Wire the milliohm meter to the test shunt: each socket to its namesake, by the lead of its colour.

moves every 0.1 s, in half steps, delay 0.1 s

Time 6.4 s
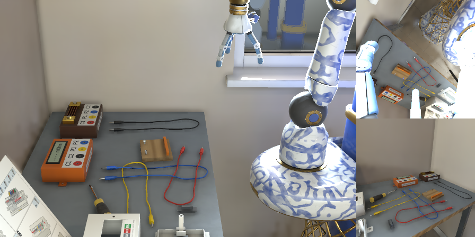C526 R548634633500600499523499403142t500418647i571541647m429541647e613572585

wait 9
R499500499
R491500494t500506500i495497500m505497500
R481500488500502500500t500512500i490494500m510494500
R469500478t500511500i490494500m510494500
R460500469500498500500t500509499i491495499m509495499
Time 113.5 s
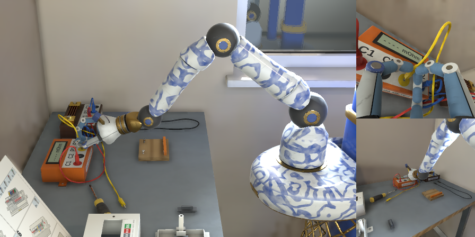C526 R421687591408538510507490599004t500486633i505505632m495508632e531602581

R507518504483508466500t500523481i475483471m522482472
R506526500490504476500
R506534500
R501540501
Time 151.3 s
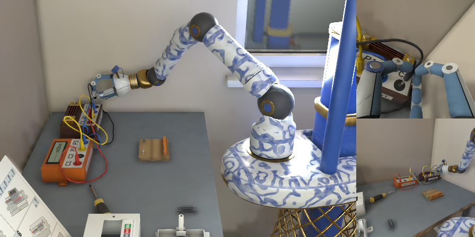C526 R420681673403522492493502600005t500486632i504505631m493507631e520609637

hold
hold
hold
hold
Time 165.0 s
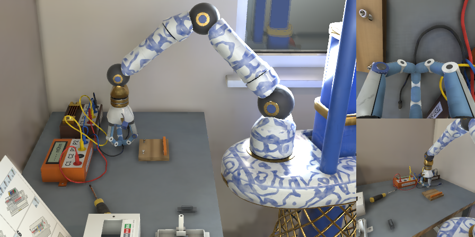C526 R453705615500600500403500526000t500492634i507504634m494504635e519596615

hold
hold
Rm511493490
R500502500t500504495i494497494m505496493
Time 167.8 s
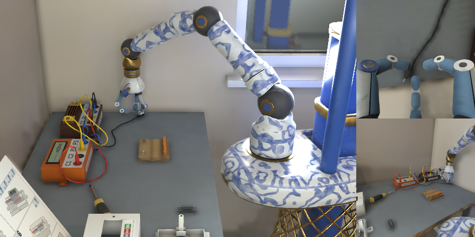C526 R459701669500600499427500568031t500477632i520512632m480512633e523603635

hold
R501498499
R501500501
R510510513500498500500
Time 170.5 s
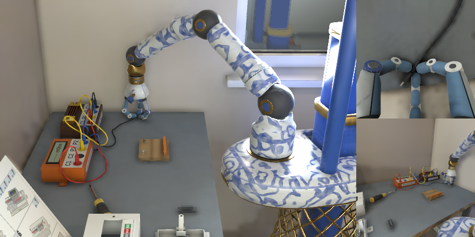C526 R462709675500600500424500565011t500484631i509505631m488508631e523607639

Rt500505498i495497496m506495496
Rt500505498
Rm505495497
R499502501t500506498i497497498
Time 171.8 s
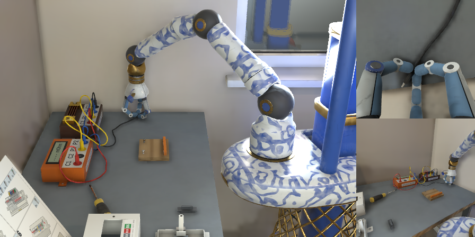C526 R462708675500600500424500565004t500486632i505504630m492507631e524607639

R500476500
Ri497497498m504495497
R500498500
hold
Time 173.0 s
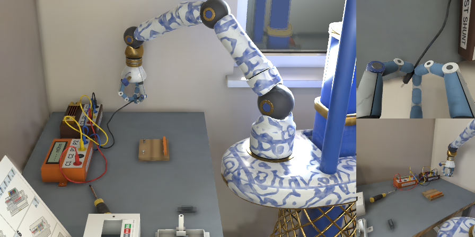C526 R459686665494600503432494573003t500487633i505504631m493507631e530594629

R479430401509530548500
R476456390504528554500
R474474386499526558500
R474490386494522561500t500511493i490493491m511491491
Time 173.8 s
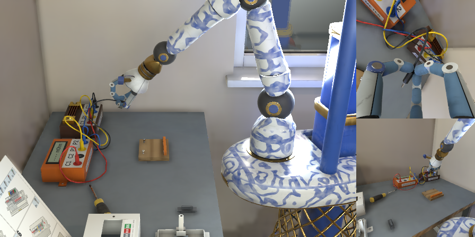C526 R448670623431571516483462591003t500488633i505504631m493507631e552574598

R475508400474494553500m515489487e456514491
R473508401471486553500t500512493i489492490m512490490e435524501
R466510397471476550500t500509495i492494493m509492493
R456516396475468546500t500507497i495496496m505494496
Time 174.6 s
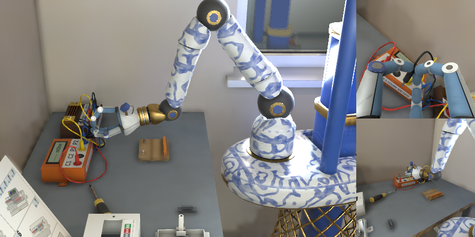C526 R432674581403514480477484596004t500487634i505504632m493507633e522590596

R459522491500496506500t500508495i494495495
R479510496m507493494
R492504500t500509494i493494494m508493493
Ri492494493m508492493
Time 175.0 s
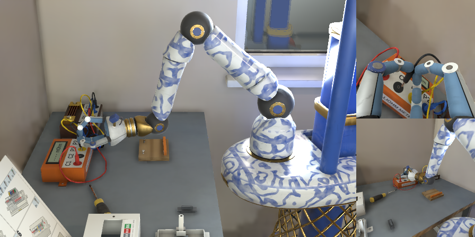C526 R423679578404508475474484595003t500487634i505504632m493507632e513598596

Rt500510493m509492492
R499502499i491493492m510491492
R496512496
R491522494t500511493i490492491m511491491
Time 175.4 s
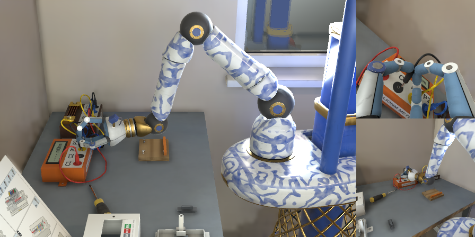C526 R423680578404508475474484595003t500488633i505504632m493507632e512599597

R490524499
R490516502
R492510503
R493508502
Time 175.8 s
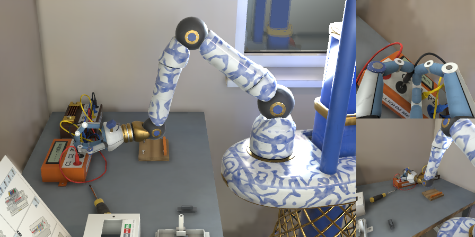C526 R421684578404508475474484595003t500488634i505504632m493507632e509602596

R499510501
R501510501
hold
Rt500513491i488491488m512490488
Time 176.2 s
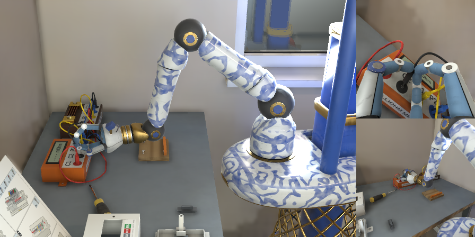C526 R420685578404508475474484595003t500488634i505504632m493507632e508604597

Rt500514490i486490487m514489487
Rt500515489i485490485m515488485
hold
R501504501500500497500
R501502504500500483500t500515489
R503500506500500469500
R506502508500502463500
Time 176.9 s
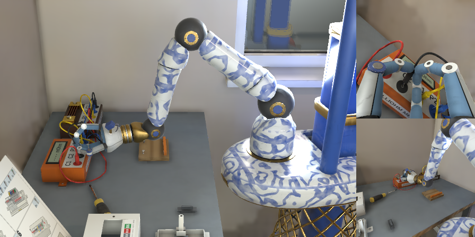C526 R420685578404512475473486595002t500488633i505504632m494507632e510602597

R506504508499502460500t500513491i488491488m512490488
R506506508499504460500t500510494i491493492m509492492
R507508510501504459500
R504512507501506459500
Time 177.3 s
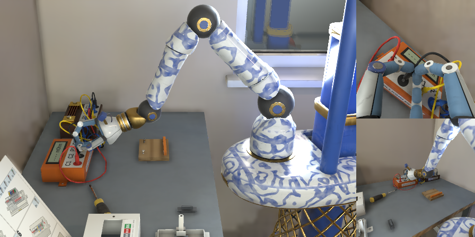C526 R421685579410537476472494596002t500488633i504504632m494507632e518593597

R501516504501506462500i490493491m510491491
R501518501501504476500t500512492i489492491
R500526503i489492490m511491490
R497534503t500513491i488492490
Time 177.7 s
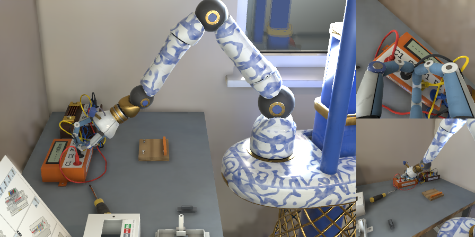C526 R422687580420557479475500597002t500488634i505504632m494507632e523589598

R493538502501500496500i487492489m512490489
R496536499t500514491i487491489m513490489
R500532494t500514491i486491489m513489489
R504534499t500515490i486491488m514489488
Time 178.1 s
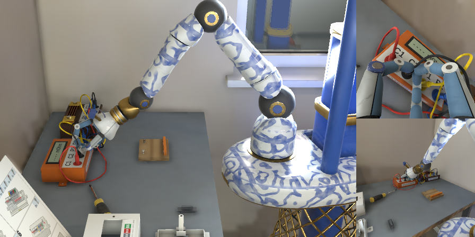C526 R422689580420557479475500597002t500488633i505504631m494506631e522590598

R507536504i485491487m514489487
R503536508t500516490i485490487m515488487
R499536510
R497532506
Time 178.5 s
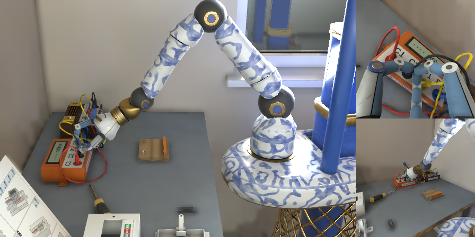C526 R422689580420556479475500597002t500488633i505503631m494506631e522590598

R499526501
R497518500
R497512500t500516489
R499510501
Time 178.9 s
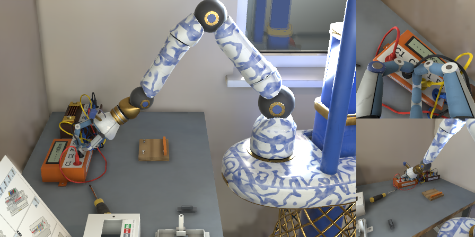C526 R422688580421557479475500597002t500488633i505503631m494506631e522590599

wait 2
R499508501t500514490i487492488m513490488
Rt500506495i497498495m504495495
R499504501t500496498i508504500m493501500
R500502500t500493500i512507502m489504502
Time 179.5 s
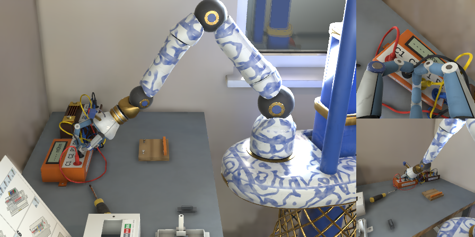C526 R422688580421558479475500597002t500487633i505503630m494506631e522589599

R500498500t500493500i513507503m490504502
R500496497t500494501i508504502m491503503
R499494499t500498500i503502501m496501501
Rt500501500m499500500
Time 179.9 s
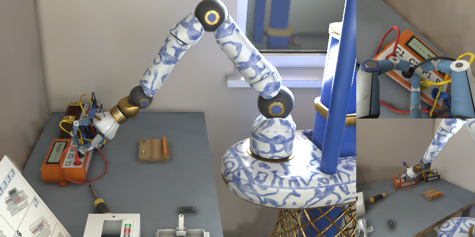C526 R422688580421558480475500597023t500479633i517510632m483510633e523589599

hold
Rt500501500
R503498500t500497500i503502500m498501500
R513492504i505502500m497502500e511490497
R526480508t500497500i505502500e525480500
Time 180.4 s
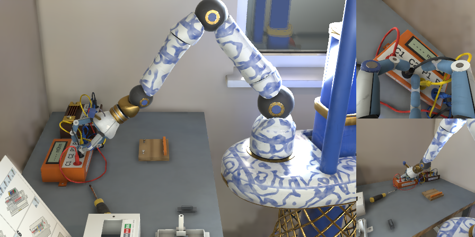C526 R423688580421558480475500597025t500479633i518511633m482510633e523589598

R538460509e547468504
R547440512i501501500e568458508
R550418512i499500500e585452510
R547406512e594454513
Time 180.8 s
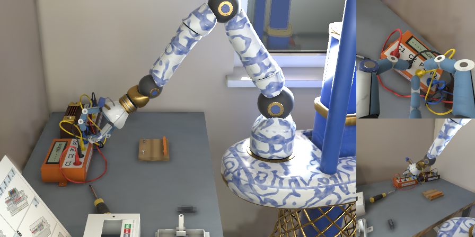C526 R431678582421558480475500597031t500477633i522512633m480511633e532583599

R535408509499498499500e588464510
R526414508i499499500e575474509
R513438504e550484506
R503462503e527492504
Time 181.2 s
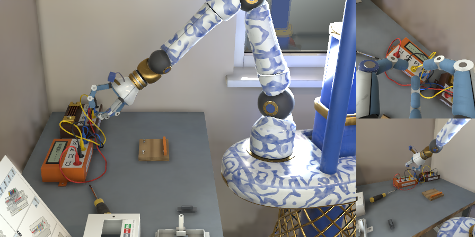C526 R438660584421558479474500597030t500477633i520512633m480511633e550575601

R497482500500500500500e511498503
Re504500501
hold
R500500500
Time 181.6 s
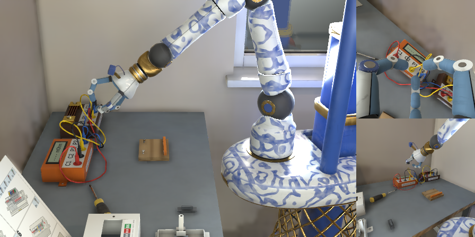C526 R438656584421558479474500597030t500477633i520511633m480511633e554574601

hold
hold
hold
hold
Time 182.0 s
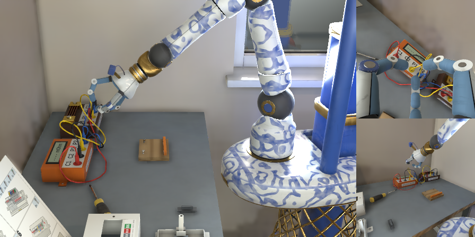C526 R438656584421558479474500597030t500477633i520511633m480511633e554574601

hold
hold
hold
hold
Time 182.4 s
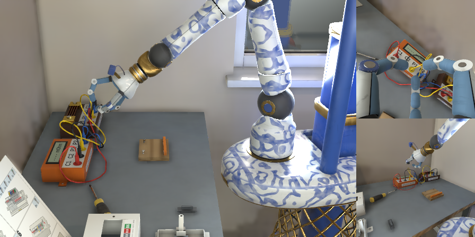C526 R438656584421558479474500597030t500477633i520511633m480511633e554574601

done
